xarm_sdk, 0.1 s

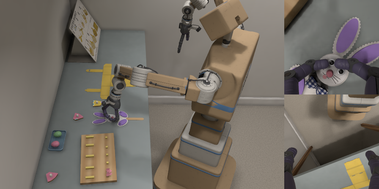R 288 -194 265, 0 0 -100, 0 100 0, 126, tips 0 -74 146, 0 74 147. L 499 338 7, 10 33 -94, 96 -28 0, 8, tips 0 13 129, 0 -12 130. Base. Camera -147 1374 1327, 29 -67 -68, -90 -43 4
right.set_servo_cartesian([287.8, -193.8, 265.3, 179.9, -0.1, 180.0])
right.set_gripper_position(850)
right.move_thumb(0.0, -74.4, 146.1)
right.move_index(0.0, 73.6, 146.7)
left.set_servo_cartesian([498.8, 337.7, 7.0, 179.9, -20.0, 73.7])
left.set_gripper_position(55)
left.move_thumb(0.0, 12.7, 128.9)
left.move_index(0.0, -12.0, 129.8)
base.move(0.0, 0.0, 0.0)

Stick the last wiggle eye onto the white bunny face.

right.set_servo_cartesian([288.0, -193.7, 265.4, 180.0, -0.1, 180.0])
left.set_servo_cartesian([498.0, 338.2, 6.8, 180.0, -19.9, 73.6])
left.set_gripper_position(95)
left.move_thumb(0.0, 16.8, 128.9)
left.move_index(0.0, -16.0, 129.7)
